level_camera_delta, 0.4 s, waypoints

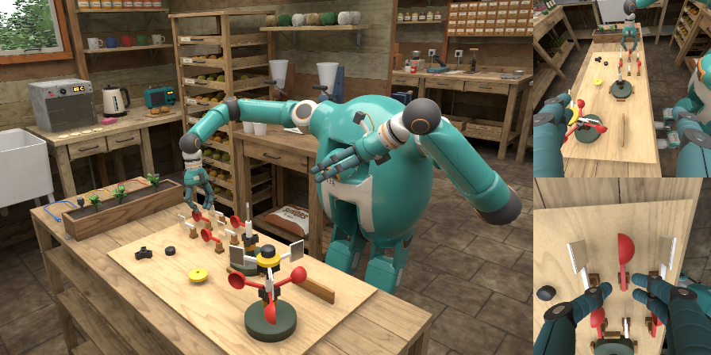R -257 619 1318, 10 99 -13, 71 2 70, 25, tips 0 -22 145, 12 20 146, -12 21 147. L 157 332 899, -61 62 49, 69 11 71, 126, tips 0 75 145, 12 -74 147, -12 -74 147. Base. Camera 715, -1 36 93, 100 3 0

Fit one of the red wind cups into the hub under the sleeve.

R498508500500500501501t500500500i500500500m500501500 L501500500500500500500 B500500500
